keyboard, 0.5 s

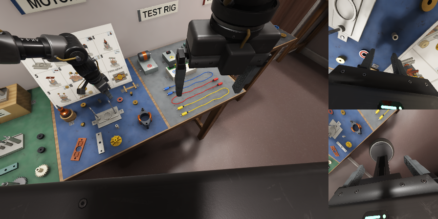R 90 217 186, 0 100 0, 100 0 7, 110. L -301 582 456, 7 99 8, -74 0 67, 46. Base. Camera 622, 0 85 53, 100 0 0

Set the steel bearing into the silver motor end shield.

L> d8 r9 s2 e3
